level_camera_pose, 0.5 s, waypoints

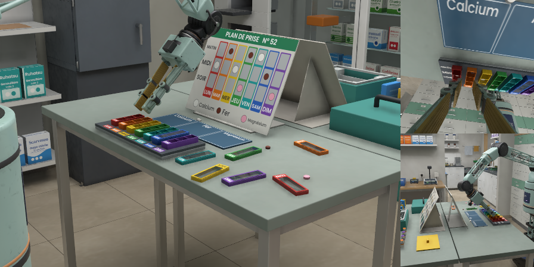R -175 464 1791, -56 71 -43, 61 0 -79, 34. Base. Camera 546, 0 30 95, 100 1 0
R456616698444571457561500421034 B500500500

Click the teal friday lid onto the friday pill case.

R461621691440564453561499421034
